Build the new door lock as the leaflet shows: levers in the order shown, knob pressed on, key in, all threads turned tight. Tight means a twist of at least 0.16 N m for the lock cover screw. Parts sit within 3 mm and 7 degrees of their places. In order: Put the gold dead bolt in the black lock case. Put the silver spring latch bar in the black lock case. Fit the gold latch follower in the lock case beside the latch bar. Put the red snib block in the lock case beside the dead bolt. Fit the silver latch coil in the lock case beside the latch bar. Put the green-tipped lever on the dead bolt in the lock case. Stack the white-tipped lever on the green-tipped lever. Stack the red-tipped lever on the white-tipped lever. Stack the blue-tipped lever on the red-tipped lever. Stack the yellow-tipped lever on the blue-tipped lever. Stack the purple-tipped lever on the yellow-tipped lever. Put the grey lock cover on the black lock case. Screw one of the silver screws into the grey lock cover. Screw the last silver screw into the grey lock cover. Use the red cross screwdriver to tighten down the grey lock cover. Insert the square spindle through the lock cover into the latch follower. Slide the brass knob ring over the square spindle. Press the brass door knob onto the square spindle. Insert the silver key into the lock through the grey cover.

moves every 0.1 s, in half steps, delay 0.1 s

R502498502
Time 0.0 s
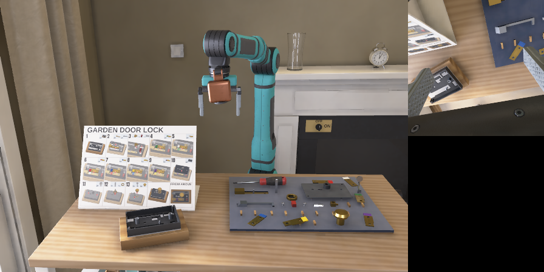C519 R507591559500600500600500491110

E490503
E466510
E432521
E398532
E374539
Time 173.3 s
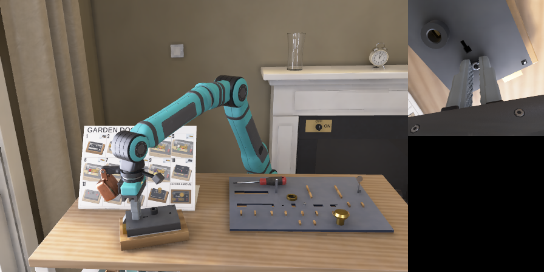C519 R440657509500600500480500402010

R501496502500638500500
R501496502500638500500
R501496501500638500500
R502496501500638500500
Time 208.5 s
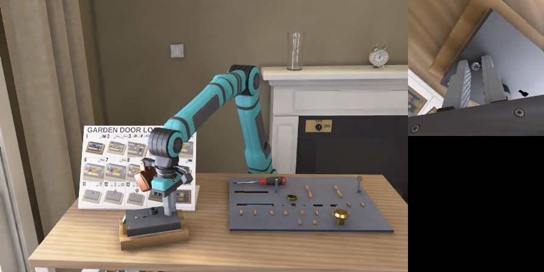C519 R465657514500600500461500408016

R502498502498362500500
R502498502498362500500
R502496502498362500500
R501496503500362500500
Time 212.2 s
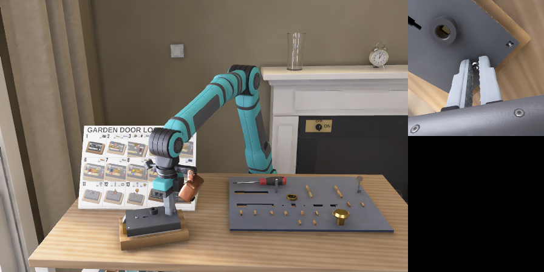C519 R465657514500600501544500590010

R501496501500638500500
R502496501500638500500
R502496501499638502500
R502496502500638502500
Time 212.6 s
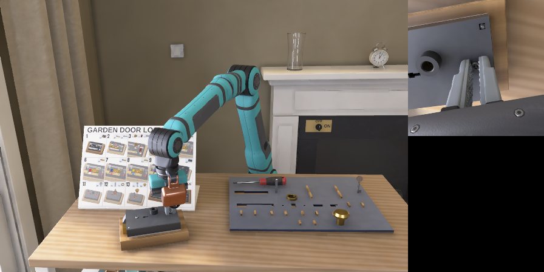C519 R465657514501600500598499518010

R502496502500638502500
R502496501500638502500
R503496501501636502500
R501496502501636502500
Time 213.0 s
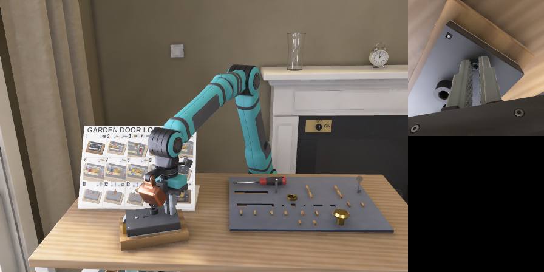C519 R465657514500600500580500439010

R503496503500638500500
R503496502500638500500
R502496501500638500500
R502496502502638500500
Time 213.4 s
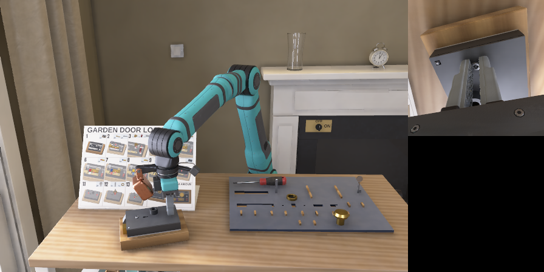C519 R465657514500600500509500400010

R502496502502638500500
R503496501501638502500
R503496501501638502500
R503496500500638500500
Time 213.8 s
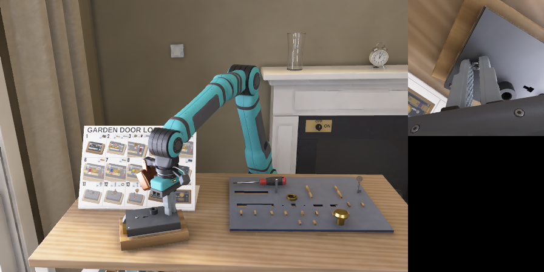C519 R465657514500600500433500426010

R502496501500638500500
R502496501500638500500
R502496500500614500500
R502496502500570500500
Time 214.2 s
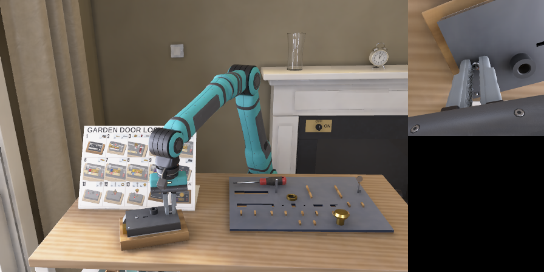C519 R465657514500600500400500499010

R502496502
hold
hold
hold
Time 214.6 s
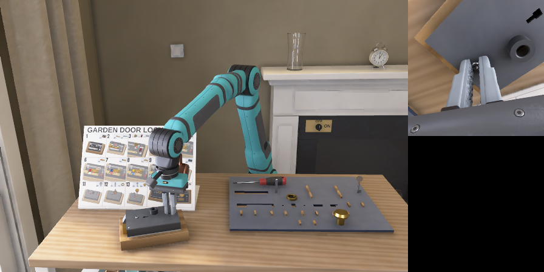C519 R465657514500600501404500529010

R502496501500454500510
R502496501500410500506
R502496501500376498500
R502498502498368500500
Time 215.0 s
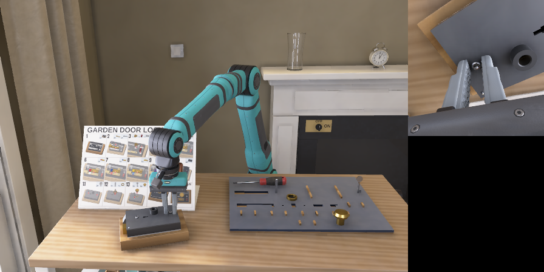C519 R465657514500600501400500498016

R502498502498368500500
R501496503500366500500
R502496501500366500500
R502498501500366500500
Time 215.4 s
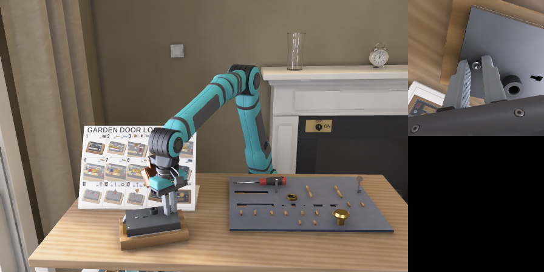C519 R465657514500600500431500427016

R503498500498368501500
R503496501498368501500
R502496501500366500500
R502496502500366500500
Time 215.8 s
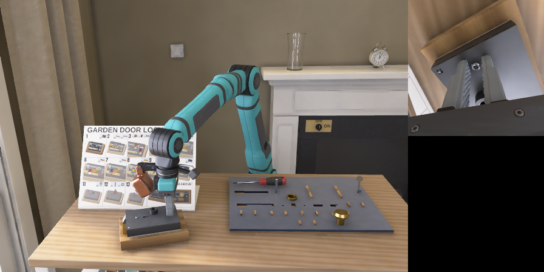C519 R465657514500600500504500400016

R502498502500366500500
R501496503498368499500
R501496503498368499500
R501496501499368499500
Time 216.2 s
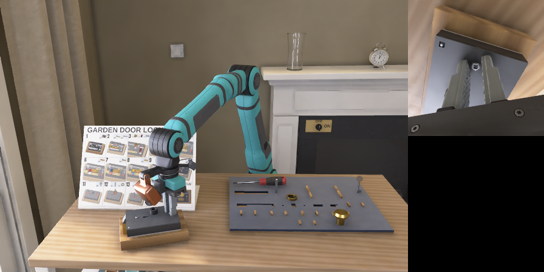C519 R465657514500600500575500434016

R501498502500366500500
R503498501500374500500
R502496502500410500500
R502496502500454500484
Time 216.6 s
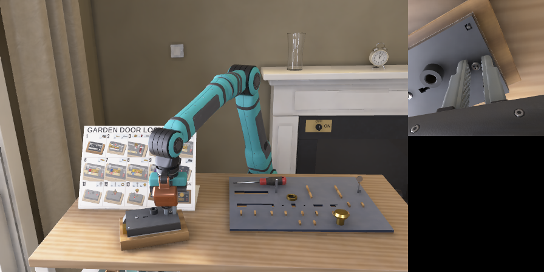C519 R465657514500600500600500505016

hold
hold
hold
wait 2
R502498502500544500500
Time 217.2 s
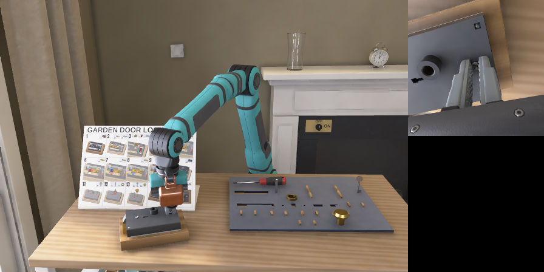C519 R465657514500600500599500517010

R502498502500588500500
R502498502500624500500
R502498502500632500500
R502498501500632502500
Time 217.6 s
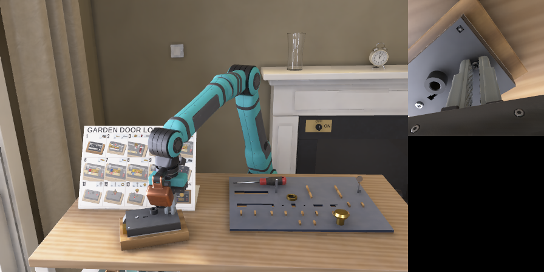C519 R465657514501600500595500467010

R503498501501632502500
R501498502501632502500
R501498501500634500500
R502496501500634500500
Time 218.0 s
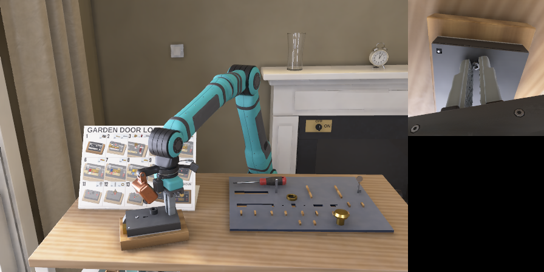C519 R465657514500600500543500410010

R502496501500632500500
R502496502502632502500
R502496502502632502500
R502496501501634502500
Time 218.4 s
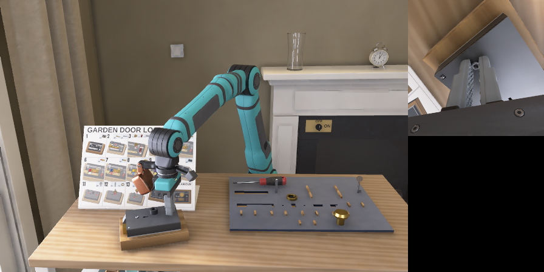C519 R465657514500600500465500406010

R503496501500632500500
R503496500500632500500
R502496501500626500500
R501496503500590500500
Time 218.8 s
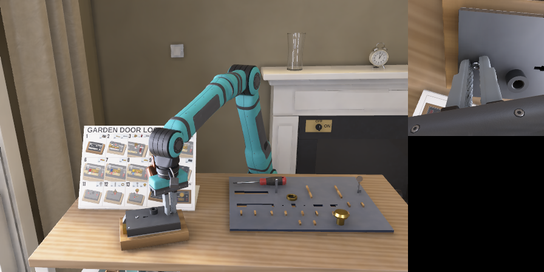C519 R465657514500600500409500459010

hold
hold
R502496502500502500500
hold
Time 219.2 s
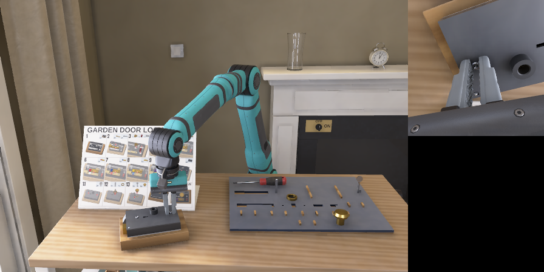C519 R465657514500600500401500487010

R502496502500500500510
R502496502500500500508
hold
R502498500
R504494501
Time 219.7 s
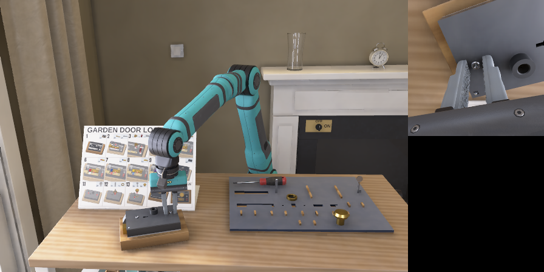C519 R465657514500600500401500487018

R506476503500498500500
R511456509502496500504
R535446527506488501500
R566452549510480503506
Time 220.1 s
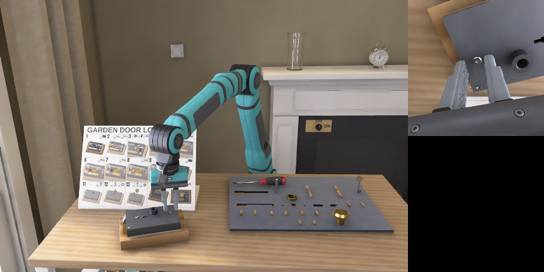C519 R466653515500600501401500486022

R600468572514466504500
R617482589517456505506
R627492596521448507500
R629496597524444510507
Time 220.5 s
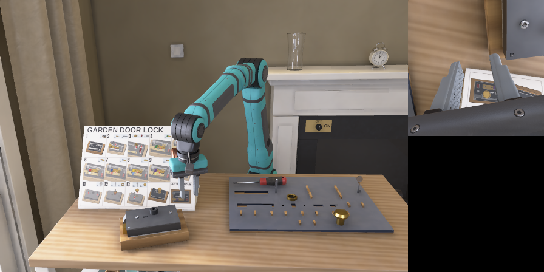C519 R482648527496600509406500466034

R629496598524442514500
R628496597524440515500
R626496596521440516500
R627496594519442517500
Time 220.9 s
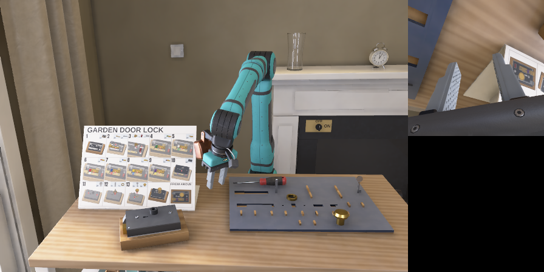C519 R504648543483597519423499436041

R626496594518442519500
R624496592516442521503
R625496591514440522500
R625496589511442521500
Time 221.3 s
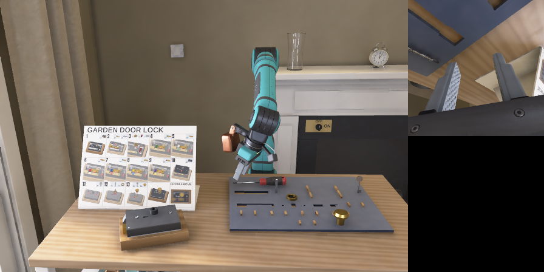C519 R526647559465591520451500413044

R626500589509444522500
R623506587506450519500
R614520580503460516500
R599530568502470510500
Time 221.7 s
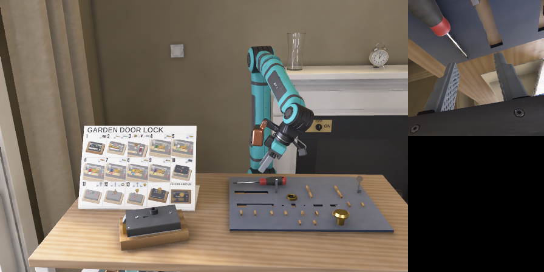C519 R548648574447584510482500402044

R566538546501482506500
R537540526
R513528511
R504514504
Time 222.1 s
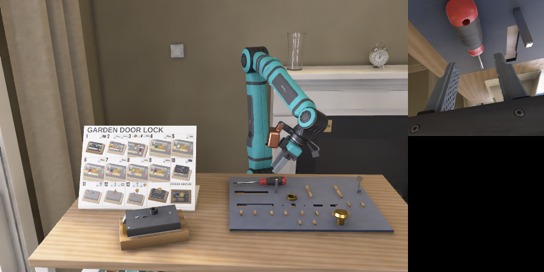C519 R559654582443582504493500400044

hold
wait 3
R498500500
hold
hold
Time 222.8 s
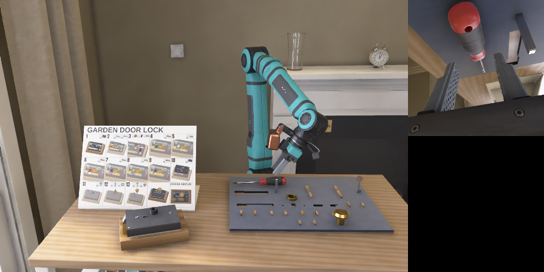C519 R559655582443582504492500400044

hold
R498514504
R498530504
R498550504
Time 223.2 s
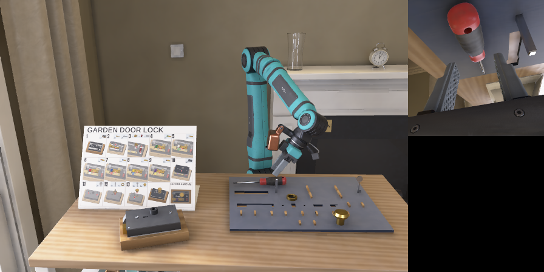C519 R559657582443582504492500400044

R498556502
R498548502
R500534502
R500516502
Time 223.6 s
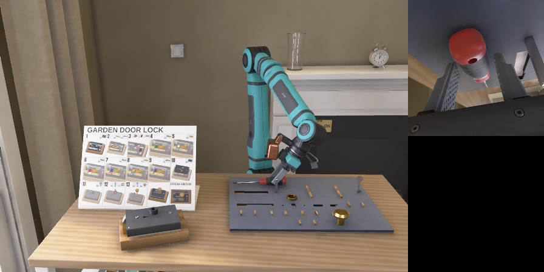C519 R558666582443582504492500400044

R500506502
hold
R500498502500500500460
R500498502500500500460
R500498500500500500460
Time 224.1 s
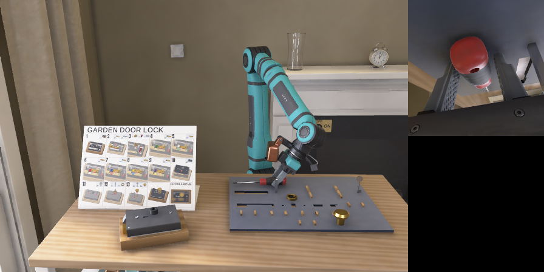C519 R558667582443582504492500400044

R500498500500500500490
R500498500500500500490
R500498502500500500490
hold
